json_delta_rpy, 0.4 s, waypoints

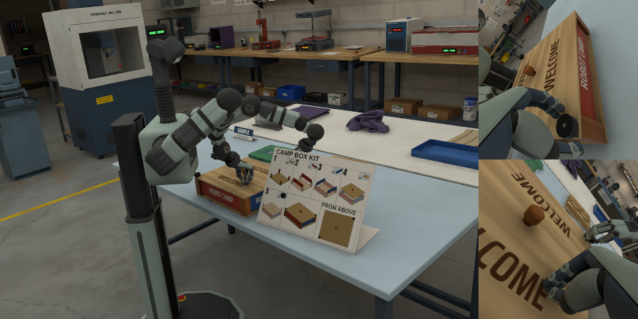R 317 75 905, 1 0 -100, 82 57 1, 0, tips 9 35 101, 19 39 104, 4 42 105, -9 35 51. L 526 158 908, 0 0 -100, 98 -18 0, 46, tips 12 -10 104, 20 -68 105, 6 -69 105, -9 -33 54. Base. Camera 480 -1580 1613, -10 93 -34, 99 7 -10

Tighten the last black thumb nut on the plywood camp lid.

{"right": {"position": {"x": -0.6, "y": -0.6, "z": -2.5}, "rotation": {"roll": -0.1, "pitch": 0.2, "yaw": 0.0}, "thumb": {"thumb_x": -0.9, "thumb_y": 1.7, "thumb_z": -0.7}, "index": {"index_x": 1.3, "index_y": 0.4, "index_z": 0.2}, "middle": {"middle_x": -0.1, "middle_y": 1.0, "middle_z": 0.1}, "ring": {"ring_x": 0.0, "ring_y": 0.0, "ring_z": -0.4}}, "left": {"position": {"x": -0.1, "y": -0.4, "z": 6.5}, "grip": 0.58, "thumb": {"thumb_x": 0.1, "thumb_y": 0.7, "thumb_z": 0.0}, "index": {"index_x": 0.0, "index_y": -0.2, "index_z": 0.0}, "middle": {"middle_x": 0.0, "middle_y": -0.9, "middle_z": -0.1}, "ring": {"ring_x": 0.0, "ring_y": -0.1, "ring_z": 0.3}}}
